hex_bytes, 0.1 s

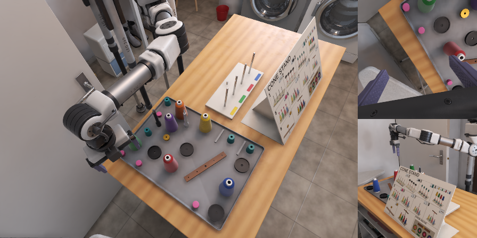R -244 594 219, 0 100 0, 80 0 61, 110. Base. Camera 820, -9 86 50, 99 11 0

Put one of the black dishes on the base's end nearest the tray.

7F684481880781B800000800800800
